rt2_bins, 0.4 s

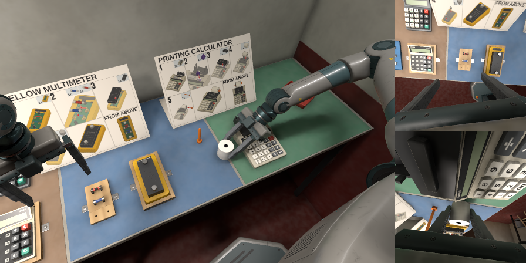R 494 -127 36, 13 69 -71, -98 19 0, 57. L 574 387 254, 0 0 -100, 0 -100 0, 128. Base. Camera 181 261 792, 48 -37 -80, -60 -80 1

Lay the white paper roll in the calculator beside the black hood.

0 143 100 178 60 143 125 161 128 128 128 128 128 128 0 128 128 128
